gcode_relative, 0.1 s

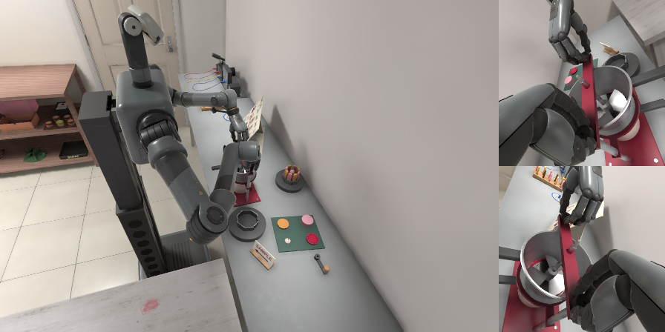R 419 -114 241, 0 0 -100, 58 81 0, 16, tips 16 32 123, 25 61 124, 6 67 125, -14 59 121. L 429 98 242, 1 1 -100, -35 94 0, 17, tips 21 -33 122, 25 -67 124, 6 -66 123, -14 -64 121. Base. Camera 85 -861 1023, 30 67 -68, 94 -34 8

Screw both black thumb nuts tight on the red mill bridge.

T1 G91 G1 X0.9 Y0.2 Z-1.0 A0.0 B0.0 C-2.6 S0.7
T2 G91 G1 X-0.7 Y0.7 Z0.9 A0.0 B0.0 C-2.6 S1.1
